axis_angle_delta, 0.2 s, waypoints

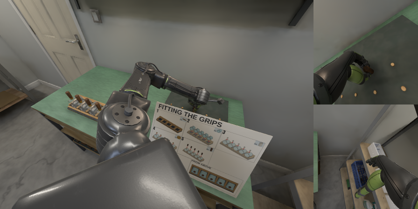R 506 -190 505, 0 0 -100, 100 0 0, 96, tips 15 -12 123, 21 106 124, 4 106 125, -13 107 122, -28 104 102. L 492 438 45, 1 0 -100, -58 -81 0, 12, tips 16 -32 124, 24 -62 125, 6 -56 124, -10 -40 63, -21 -39 57. Base. Head 66 46. Camera 56 75 615, 28 63 -72, 91 -41 0

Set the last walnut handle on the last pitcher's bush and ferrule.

right position: 0.0 0.0 0.0; rotation: 0.12 -0.99 -0.01 0.1
left position: 0.0 0.0 0.0; gripper: 0.0; thumb: 0.1 -1.2 -0.3; index: -0.2 0.9 -0.3; middle: 0.0 0.4 -0.2; ring: 0.0 0.0 -0.2; little: 0.0 -0.1 -0.2
base: 0.0 0.0 0.0
head: -0.1 0.0
